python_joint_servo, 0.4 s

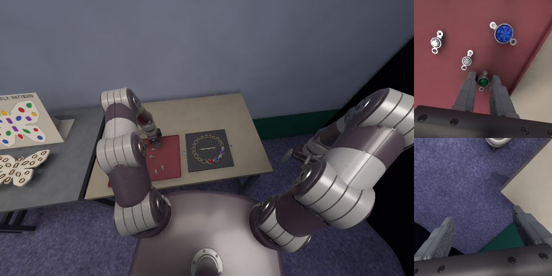R joints 37 17 29 108 0 26 -13, 326 -390 138, 0 0 -100, 43 91 0, 94. L joints 21 50 21 83 0 26 -88, 464 339 20, -1 -1 -100, 92 39 -1, 25. Torso joints 751. Base. Camera 13 5 794, 55 4 -83, 7 -100 0
right.servo_j([0.652, 0.298, 0.509, 1.888, 0.007, 0.450, -0.219])
right.gripper.move(0.094)
left.servo_j([0.359, 0.875, 0.374, 1.445, 0.005, 0.456, -1.529])
left.gripper.move(0.025)
torso.move(0.751)
base.move(0.000, 0.000, 0.000)

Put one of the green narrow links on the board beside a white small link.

left.servo_j([0.357, 0.879, 0.372, 1.440, 0.003, 0.461, -1.526])
left.gripper.move(0.014)
